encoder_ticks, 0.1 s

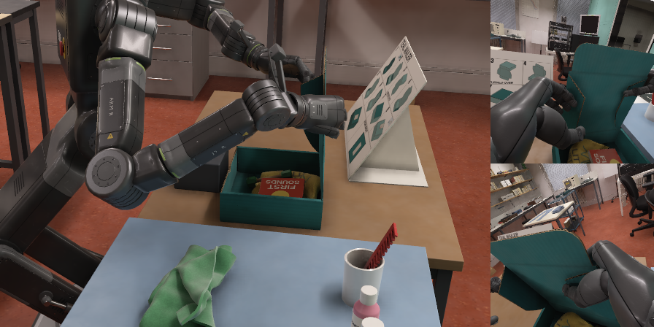R joints -19 42 49 117 91 -61 32, 382 -423 1008, 42 76 -49, 89 -44 9, 5, tips 14 33 124, 20 53 125, 4 53 124, -12 52 121, -27 52 109. L joints 78 10 -94 105 7 -35 123, 396 -244 990, -10 -81 -58, -88 34 -33, 36, tips 15 -22 124, 21 -72 125, 4 -73 125, -13 -73 121, -27 -75 109. Torso joints 282. Base. Camera -210 -1507 1468, 33 84 -43, 94 -35 3
1836,2521,2605,3377,3081,1351,2418,5,14,33,124,20,53,125,4,53,124,-12,52,121,-27,52,109,2940,2163,975,3238,2133,1649,3452,36,15,-22,124,21,-72,125,4,-73,125,-13,-73,121,-27,-75,109,282,0,0,2048

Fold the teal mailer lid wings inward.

1828,2494,2617,3396,3080,1358,2390,0,13,48,119,20,43,120,4,50,123,-12,51,121,-27,52,109,2922,2187,978,3236,2115,1713,3446,36,15,-21,124,21,-73,126,4,-73,125,-12,-73,121,-27,-75,109,283,0,0,2048
